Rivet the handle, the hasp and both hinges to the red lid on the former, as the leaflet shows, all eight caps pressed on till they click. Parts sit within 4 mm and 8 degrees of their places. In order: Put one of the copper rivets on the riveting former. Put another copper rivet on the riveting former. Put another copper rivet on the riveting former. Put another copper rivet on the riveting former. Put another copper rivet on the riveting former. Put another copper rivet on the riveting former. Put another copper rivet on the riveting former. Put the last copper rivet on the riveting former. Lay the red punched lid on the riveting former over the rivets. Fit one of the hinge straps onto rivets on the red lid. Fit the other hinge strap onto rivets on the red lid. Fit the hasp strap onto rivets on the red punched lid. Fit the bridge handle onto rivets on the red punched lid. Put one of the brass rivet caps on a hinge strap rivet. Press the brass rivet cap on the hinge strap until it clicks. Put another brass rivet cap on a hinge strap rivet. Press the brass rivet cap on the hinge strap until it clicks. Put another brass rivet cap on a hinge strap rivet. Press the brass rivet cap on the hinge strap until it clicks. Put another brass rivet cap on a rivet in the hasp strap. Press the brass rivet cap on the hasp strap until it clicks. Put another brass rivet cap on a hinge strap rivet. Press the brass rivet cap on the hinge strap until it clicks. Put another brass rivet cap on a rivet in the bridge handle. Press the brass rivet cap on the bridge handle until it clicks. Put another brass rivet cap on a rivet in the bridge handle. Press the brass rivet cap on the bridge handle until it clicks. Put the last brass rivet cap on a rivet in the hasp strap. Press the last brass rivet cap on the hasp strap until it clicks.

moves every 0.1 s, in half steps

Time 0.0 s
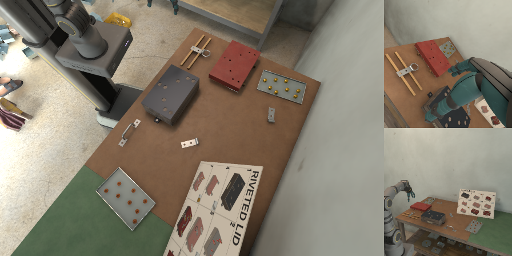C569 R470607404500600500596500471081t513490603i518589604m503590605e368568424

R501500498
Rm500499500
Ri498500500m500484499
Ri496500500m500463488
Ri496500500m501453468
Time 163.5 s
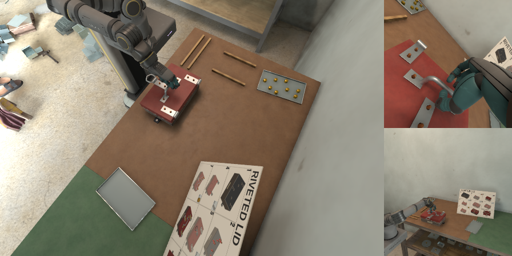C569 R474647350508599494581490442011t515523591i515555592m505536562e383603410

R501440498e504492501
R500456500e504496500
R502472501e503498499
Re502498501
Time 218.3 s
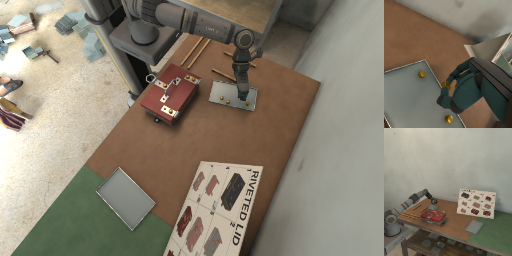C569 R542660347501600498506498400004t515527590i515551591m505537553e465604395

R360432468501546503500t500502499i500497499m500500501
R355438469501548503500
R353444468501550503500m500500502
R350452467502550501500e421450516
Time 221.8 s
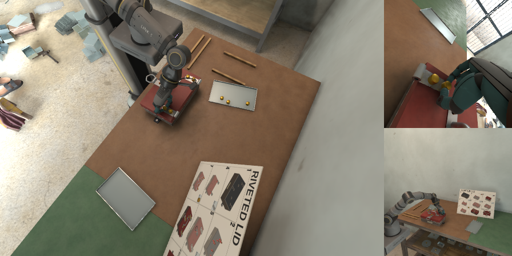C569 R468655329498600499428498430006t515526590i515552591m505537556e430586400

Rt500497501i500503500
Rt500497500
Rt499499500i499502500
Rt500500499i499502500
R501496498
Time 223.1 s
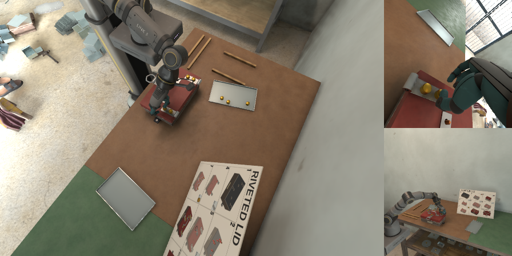C569 R466652327499600499428499431010t514524590i514556591m505536561e429586400

R501524503t500499501
R500522500
Rt500497503
Rt500497504
Rt500496505
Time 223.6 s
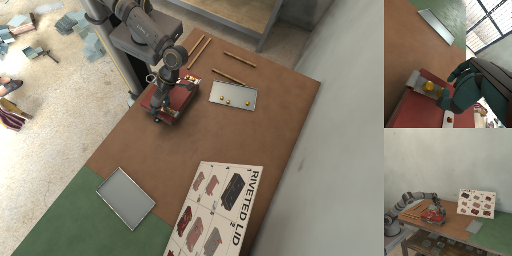C569 R466653327500600499428499431008t514525587i514556591m505536562e429587400

hold
R499514497t500495506
R503498499
R508480501501496503500t500494507
R525472508500478504500
R542470514502456507500t501494505
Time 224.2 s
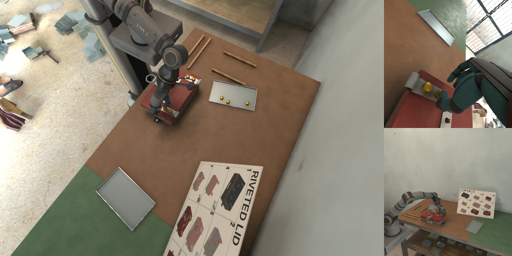C569 R467652327499600500429499429012t514522593i514556591m505536562e429586400

R558474521501438509500t501498500e493478523
R566480524501428509500t500502497e490482520
R572486524501424509500t500504496
R574490525503424510500
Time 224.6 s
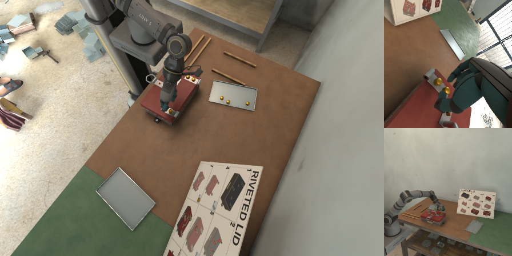C569 R476648330495600499456497410012t515521592i514556591m505536562e428583404

R576492526503424510500
R576496526503424508500
R576500526503422508500e486504499
R575504527503422508500e484510492
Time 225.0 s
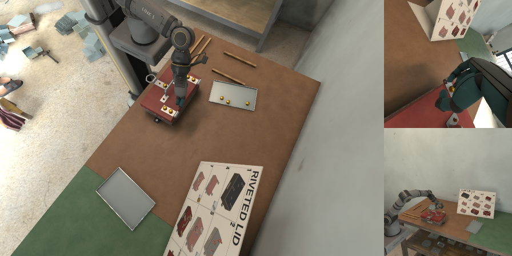C569 R487647334491600498494497400011t515523590i514556591m505536562e427582405

R575510527502422507500e484516485
R575514527499422508500e488518480
R575520527497422507500e490522477
R575524527495422507500t500499500e491524473
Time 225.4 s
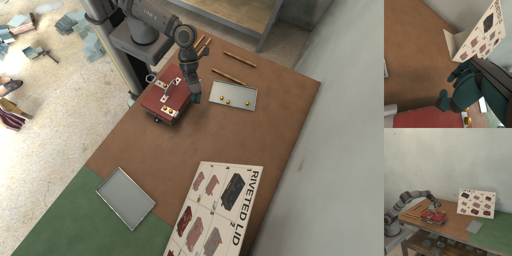C569 R496649338488599494529498404011t515523590i514556591m505536562e425585402

R575530527493424506500e493530469
R575536527494424504500i500501500
R575540527494424504500
R573544527494422504500
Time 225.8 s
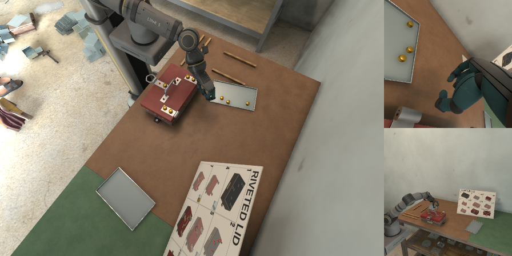C569 R507653342488598487564497423012t515522590i514557591m505536562e425589398

R573546527493422506500
R573550529491422505500
R573550529491422505500e513572449
R569552527492426503500
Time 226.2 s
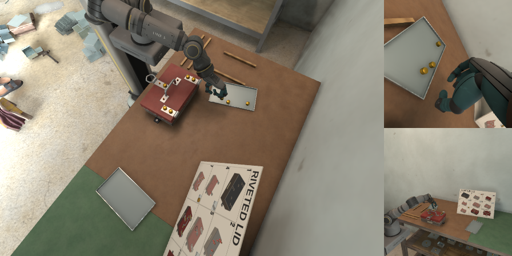C569 R520661347493597478591498459012t515522590i514557591m505536562e426597391

R558554521494438504500
R545552516495452502500
R528540511497470501500
R515524506
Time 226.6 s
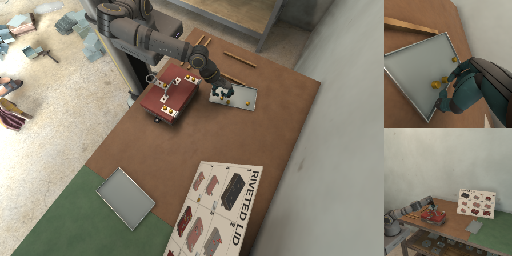C569 R528669349498597474599499487012t515522590i514557591m505536562e429607385

hold
hold
hold
hold
R500508500
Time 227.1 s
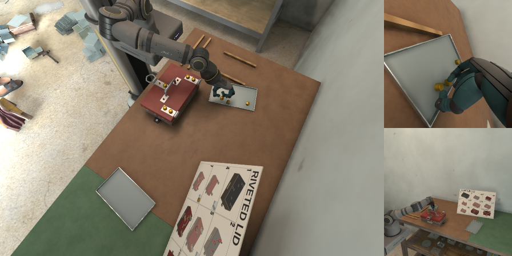C569 R528670350499597474599498489012t515522590i514557591m505536562e429608385

R500514500
R502522501500498500500
R502524501t500503500i500497500
R502520501t500505500i500495500
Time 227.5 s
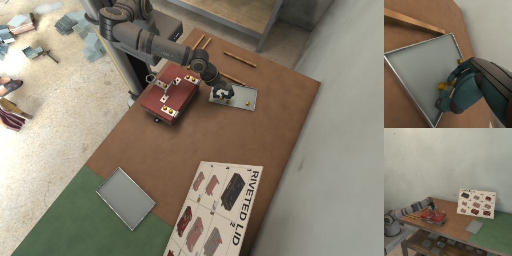C569 R528672350499597474599498490012t515522590i514557591m505536562e430609384

R500514500
Ri500497500
hold
Rt500500499i501497499
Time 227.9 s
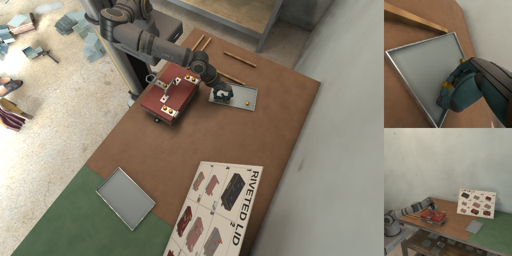C569 R528674350499597474599498490006t515526591i515553592m505536562e430610384

Rt500503498i501494497m500500498
Rt501506497i502491496m500500497
Ri501493497
Rt501508497i501493497m500500497
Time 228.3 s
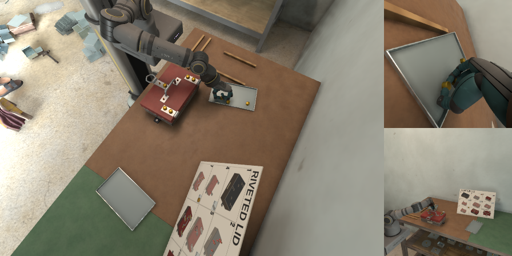C569 R528674350499597474599498490004t514527590i516550590m505536559e430610384

hold
R501496498i501492497m500500497
R500476500
R498452499t501507497i501493497m500500497e491488505
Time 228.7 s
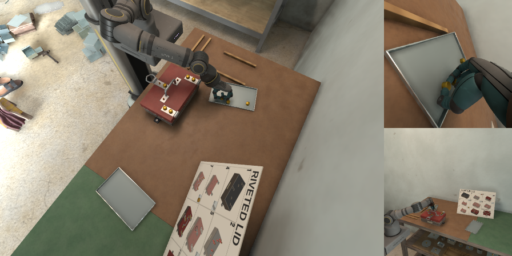C569 R528674350499597474600498490004t514527590i515550591m505536556e430609384

R488422504t501505498i501495498e480478512
R474402507t501504499i501496499m500500498e467470517
R450392513t501503499i500497499m500501498e446460528
R429390517t501501499i500498499m500501500e428460536
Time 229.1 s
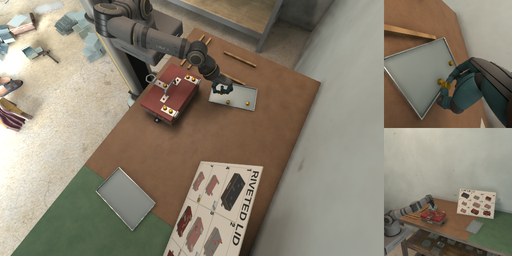C569 R526663350499597474599498490004t515527590i515550591m505537554e426605387

R404398525m500501501e407464545
R388410529t500501500i500499500m500500503e396474551
R374422532t500501500m500499503e386484560
R366434533t500502499e384496566
